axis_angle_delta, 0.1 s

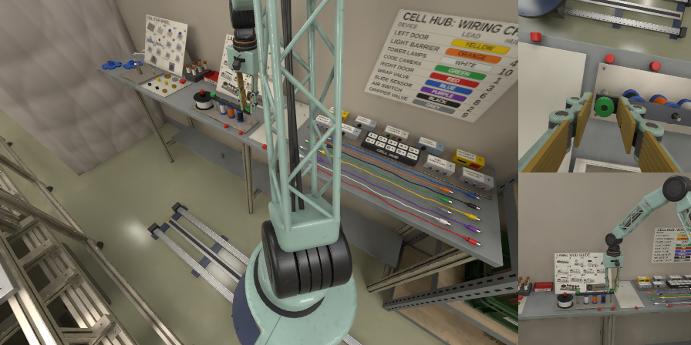R 538 -472 116, 0 0 -100, 100 5 0, 39. Base. Camera 25 148 612, 37 -51 -77, -81 -59 0

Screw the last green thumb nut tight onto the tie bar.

position: 0.0 0.0 0.0; gripper: 0.0
base: 0.0 0.0 0.0
